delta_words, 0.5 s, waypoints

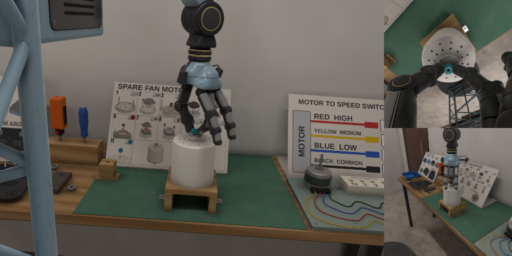R 26 278 851, 0 100 -1, 74 -1 -67, 13, tips 0 -19 175, 30 100 173, 0 18 178, -30 100 174. Base. Camera 1285, 2 32 95, 100 -6 0

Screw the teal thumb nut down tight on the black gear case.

R right 0 tipaway 0 open 4t500497500i500500500m500501500r500500500 B500500500
